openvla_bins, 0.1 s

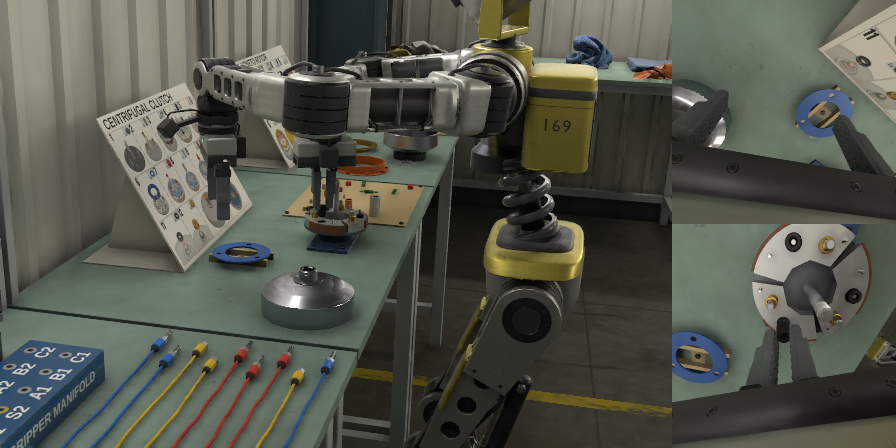R -25 -42 1668, -3 95 31, 97 -5 25, 13. L -197 -37 1474, -3 95 31, -25 -30 92, 110. Base. Camera 560, 3 -95 -31

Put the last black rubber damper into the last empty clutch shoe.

128 128 128 123 129 126 1 128 128 128 128 128 128 254 128 128 128
